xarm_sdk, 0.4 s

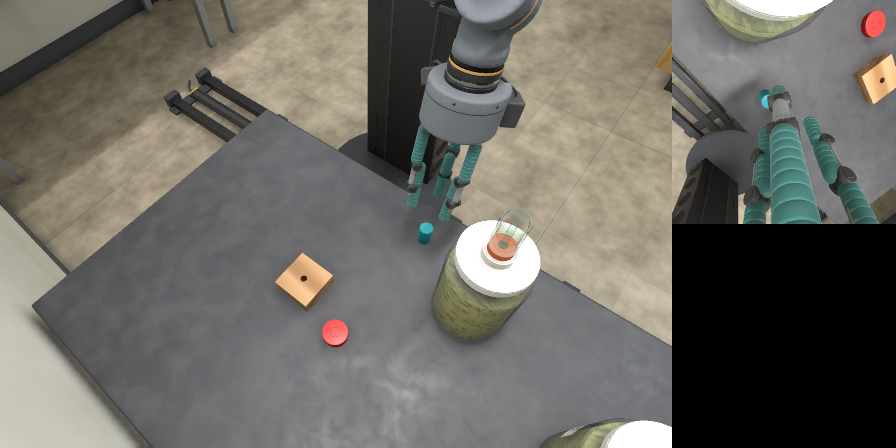R 413 352 132, 23 3 -97, 96 16 23, 45. Camera 772 501 675, -37 -37 -85, -64 77 -6
arm.set_servo_cartesian([412.6, 352.2, 132.5, 166.7, 0.3, 99.6])
arm.set_gripper_position(299)

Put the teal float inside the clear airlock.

arm.set_servo_cartesian([410.4, 346.9, 92.8, 178.2, -0.4, 90.8])
